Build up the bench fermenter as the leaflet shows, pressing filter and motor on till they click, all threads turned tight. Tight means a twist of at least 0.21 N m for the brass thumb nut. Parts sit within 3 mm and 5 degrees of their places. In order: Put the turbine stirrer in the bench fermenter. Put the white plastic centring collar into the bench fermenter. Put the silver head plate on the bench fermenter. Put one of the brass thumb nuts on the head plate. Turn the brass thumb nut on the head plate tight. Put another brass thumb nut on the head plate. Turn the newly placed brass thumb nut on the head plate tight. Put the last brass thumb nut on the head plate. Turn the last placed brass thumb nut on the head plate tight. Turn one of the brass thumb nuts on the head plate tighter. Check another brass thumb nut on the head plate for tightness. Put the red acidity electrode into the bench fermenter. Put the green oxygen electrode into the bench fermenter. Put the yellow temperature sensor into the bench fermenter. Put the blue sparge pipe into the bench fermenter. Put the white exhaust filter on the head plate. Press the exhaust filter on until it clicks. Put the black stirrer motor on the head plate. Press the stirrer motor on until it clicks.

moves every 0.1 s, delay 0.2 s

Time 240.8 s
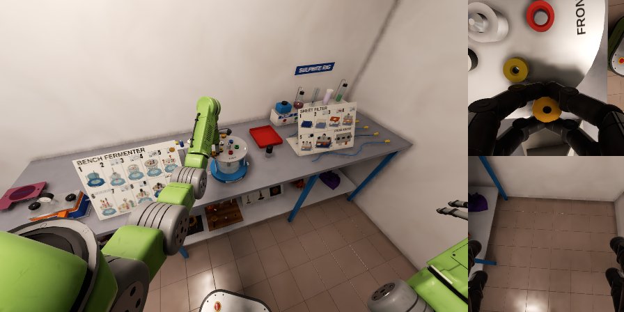C544 R668610293553582523539500408126t518426647i518574647m482574647r482426647e584608249 L473637397500600500492500400000t520505644i518492645m482494643r482505644e463599324

L498498497500560500500t499494497i500515493m500511495r500489495
L498498497499560500500t499496498i500513494m500509496r500491496
L498498497499560500500t499497499i500511495m500508497r500493497
L498498497500560500500t498498499i500510496m500506498r500494498
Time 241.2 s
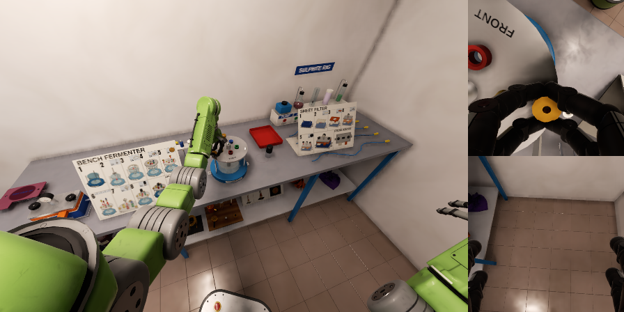C544 R668610293553582523539500408126t518426647i518574647m482574647r482426647e584608249 L473637397500600501425500434000t520505644i518492645m482494644r482505644e463598323

L497498497500560500500t498498499i500508497m500505498r500495498
L497498497500560501500t498499499i500507497m500503498r500497498
L497499497500560501500t499500500i500506498m500502499r500498499
L497499498500560500500t499500500i500505498m500501499r500499499
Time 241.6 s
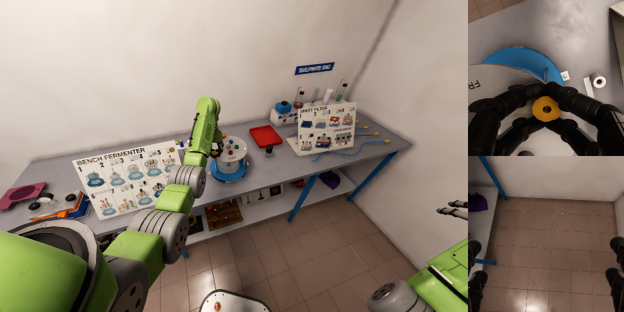C544 R668610293553582523539500408126t518426647i518574647m482574647r482426647e584608249 L473637397500600500401500515000t520506645i518491646m482493644r482505645e462596323

L497499498500560500500m500502500
L496499498500559500500r500498499
L496499499500559501500
L497499499500560501500
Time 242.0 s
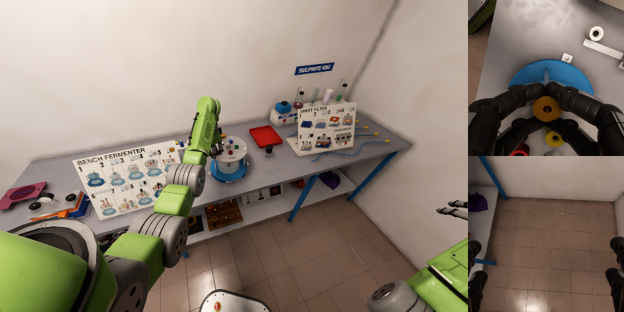C544 R668610293553582523539500408126t518426647i518574647m482574647r482426647e584608250 L473637397500600500449500586000t520506645i518491646m482493644r482506645e462593322

L497499499501560500500
L497499500500560500500
L497499500500560500500r500497500
L498499500501560500500
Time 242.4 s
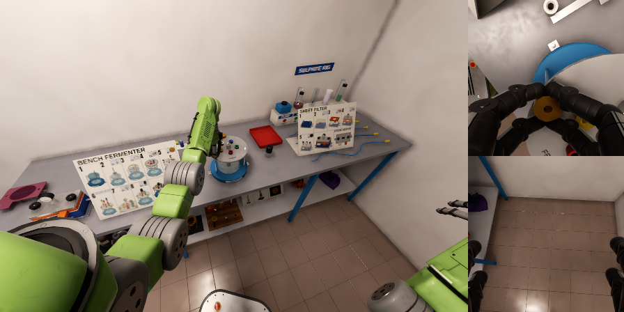C544 R668610293553582523539500408126t518426647i518574647m482574647r482426647e584608250 L473637397500600500543500590000t520507645i518491646m482493645r482507645e462588321

L498499500501560500500m500501500r500498500
L499499499500560500500i500504499
L499499499500560500500t498500500i500503499m500499500r500500499e501494500
L499499499500560500500t498501501i500502500r500501500
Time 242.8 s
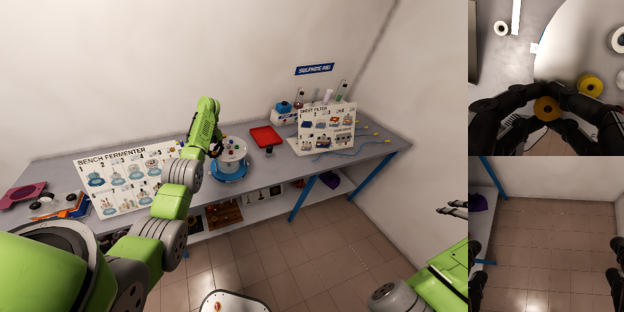C544 R669610293553582523539500408126t518426647i518574647m482574647r482426647e584608250 L473637397500600500597500524000t520507645i518491646m482493645r482507645e462584321

L500499498501546500500i500501500
L500499498501523500500
Lm500499500
Lt499502500r500501500
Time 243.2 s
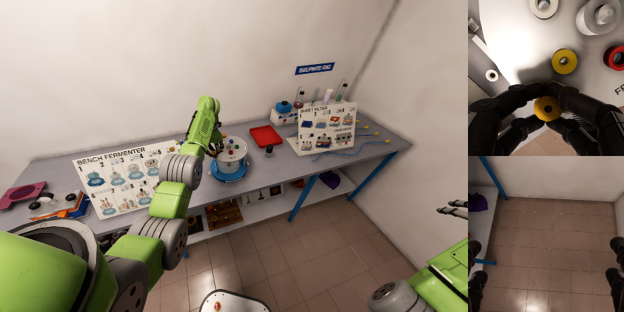C544 R669609293553582523539500408126t518426647i518574647m482574647r482426647e584608249 L473636397500600500590500456000t520507646i518491647m482492645r482508645e462582320

Li500501499
Lt499503501i500500499m500498501r500502501
Lt499506501i500496500m500495501r500506501
Lt499510501i500492500m500491501r500510501
Lt499511501i500491500m500491501r500511501
Lt498512501r500512501
